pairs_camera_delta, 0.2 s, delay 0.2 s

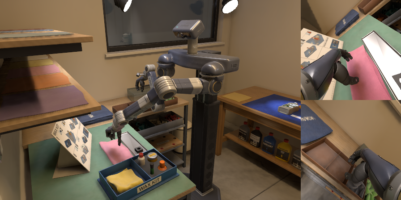R -88 -88 1830, 0 92 38, -65 -29 70, 36, tips 15 21 124, 24 72 126, 6 72 125, -10 41 66, -21 39 60. L -214 252 1313, -1 92 38, 60 31 -74, 66, tips 15 -6 124, 24 -87 125, 6 -87 125, -10 -40 66, -21 -39 59. Base. Camera 1576, -3 -94 -35

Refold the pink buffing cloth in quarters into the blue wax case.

R: position x=+43 y=-12 z=+52 rotation rx=-1.0 ry=+10.9 rz=+2.9 thumb thumb_x=+0 thumb_y=+0 thumb_z=+0 ring ring_x=+0 ring_y=+0 ring_z=-1 little little_x=+0 little_y=+0 little_z=+0 | L: position x=-7 y=+25 z=+18 rotation rx=-0.3 ry=+6.0 rz=+1.4 grip=-1 thumb thumb_x=+0 thumb_y=+0 thumb_z=+0 index index_x=+0 index_y=+0 index_z=+0 middle middle_x=+0 middle_y=+0 middle_z=+0 ring ring_x=+0 ring_y=+0 ring_z=-1 little little_x=+0 little_y=+0 little_z=+0 | base forward=+0 left=+0 turn_left=+0.0
